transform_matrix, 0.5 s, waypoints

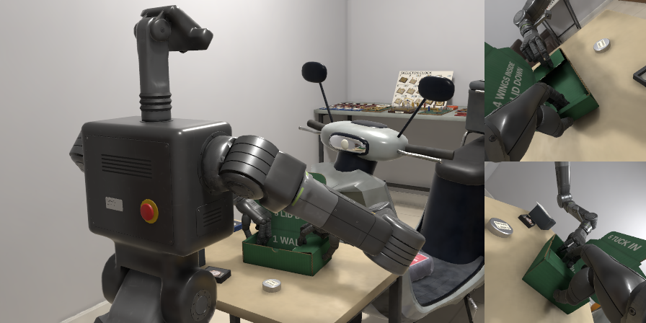R 460 -117 835, 11 52 -85, -17 85 50, 57, tips 13 11 125, 24 87 126, 6 81 125, -10 40 66, -21 39 60. L 451 70 814, 0 0 -100, -10 99 0, 3, tips 15 -33 124, 25 -51 125, 6 -52 124, -10 -42 56, -22 -41 51. Base. Camera -787 -795 1407, 79 58 -22, 58 -81 -4
right matrix: -0.980 -0.166 0.108 0.460 -0.086 0.849 0.521 -0.117 -0.178 0.502 -0.846 0.835; gripper: 0.057; thumb: 0.013 0.011 0.125; index: 0.024 0.087 0.126; middle: 0.006 0.081 0.125; ring: -0.010 0.040 0.066; little: -0.021 0.039 0.060
left matrix: -0.995 -0.102 0.001 0.451 -0.102 0.995 0.000 0.070 -0.001 0.000 -1.000 0.814; gripper: 0.003; thumb: 0.015 -0.033 0.124; index: 0.025 -0.051 0.125; middle: 0.006 -0.052 0.124; ring: -0.010 -0.042 0.056; little: -0.022 -0.041 0.051
base: 0.000 0.000 0.000

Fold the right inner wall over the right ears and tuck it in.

right matrix: -0.966 -0.173 0.191 0.456 -0.088 0.917 0.388 -0.115 -0.242 0.358 -0.902 0.823; gripper: 0.039; thumb: 0.016 0.019 0.124; index: 0.024 0.085 0.125; middle: 0.006 0.079 0.124; ring: -0.010 0.040 0.064; little: -0.021 0.040 0.058
left matrix: -0.995 -0.103 0.000 0.451 -0.103 0.995 0.003 0.070 0.000 0.003 -1.000 0.812; gripper: 0.000; thumb: 0.020 -0.071 0.104; index: 0.019 -0.034 0.116; middle: 0.004 -0.035 0.114; ring: -0.010 -0.042 0.057; little: -0.021 -0.041 0.051
